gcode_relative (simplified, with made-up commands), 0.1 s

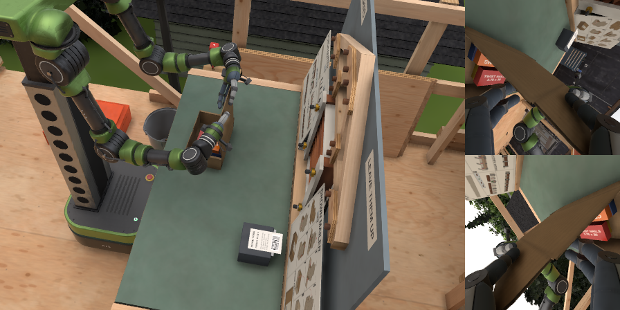R 562 -99 231, 9 87 -48, -44 -40 -81, 72, tips 0 -45 145, 12 45 146, -12 43 147. L 568 6 230, -1 -88 -48, 39 -45 81, 72, tips 0 44 145, 12 -46 147, -12 -43 147. Base. Camera 703 -1162 1472, -5 60 -80, 98 16 6

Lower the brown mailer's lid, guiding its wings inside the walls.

T1 G91 G1 X-1.5 Y-6.3 Z-0.1 A2.1 B1.7 C0.5 S69.9
T2 G91 G1 X-0.9 Y6.5 Z-0.2 A-1.8 B2.2 C-0.5 S70.1
T2 M100 (index) 0.0 0.9 -0.2
